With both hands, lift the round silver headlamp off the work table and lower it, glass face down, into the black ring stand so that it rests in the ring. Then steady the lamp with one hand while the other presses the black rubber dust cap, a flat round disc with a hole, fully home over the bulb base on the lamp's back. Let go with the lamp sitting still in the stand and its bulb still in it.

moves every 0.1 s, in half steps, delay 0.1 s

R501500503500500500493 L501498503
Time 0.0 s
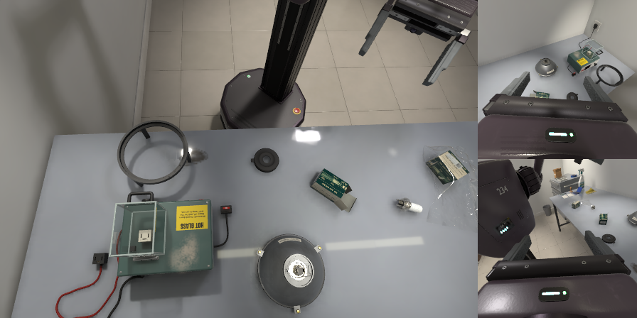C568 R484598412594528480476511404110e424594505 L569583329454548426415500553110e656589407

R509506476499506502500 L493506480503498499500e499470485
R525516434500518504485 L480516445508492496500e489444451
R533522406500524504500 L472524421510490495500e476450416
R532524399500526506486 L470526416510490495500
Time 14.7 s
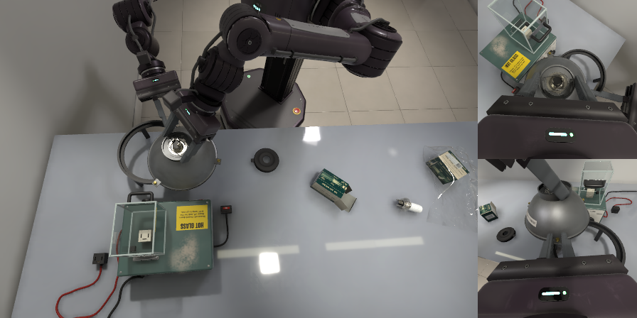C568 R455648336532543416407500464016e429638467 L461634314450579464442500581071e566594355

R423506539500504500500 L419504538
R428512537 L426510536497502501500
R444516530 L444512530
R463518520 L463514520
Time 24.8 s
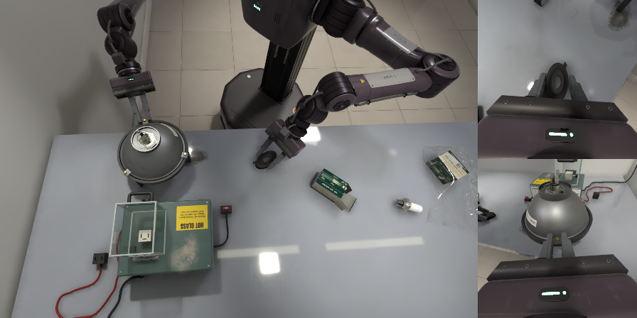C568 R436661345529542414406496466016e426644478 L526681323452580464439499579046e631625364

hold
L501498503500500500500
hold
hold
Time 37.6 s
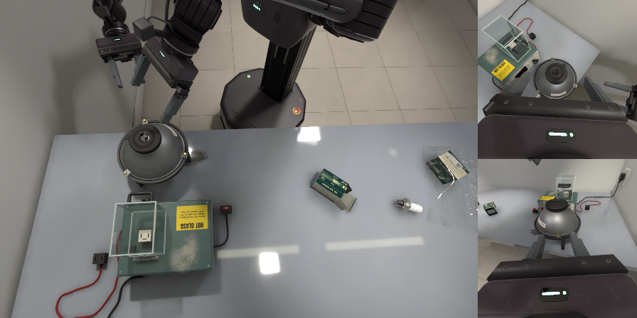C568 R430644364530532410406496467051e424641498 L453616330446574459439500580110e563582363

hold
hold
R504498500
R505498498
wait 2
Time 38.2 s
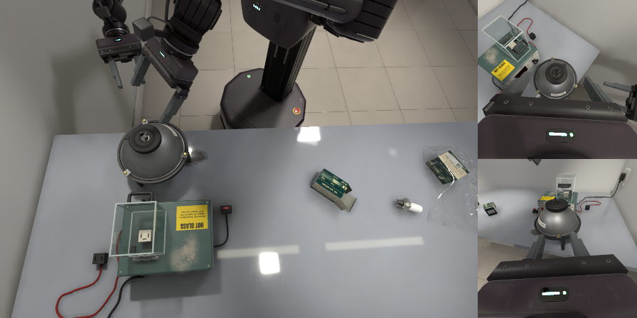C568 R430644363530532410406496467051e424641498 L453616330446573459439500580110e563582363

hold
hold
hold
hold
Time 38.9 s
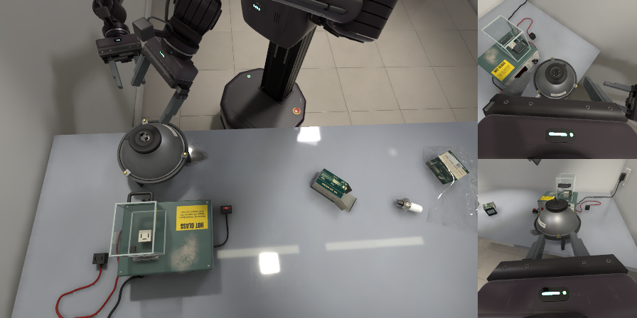C568 R430644363530532410406496467051e424641498 L453616330446574459439500580110e563582363

done
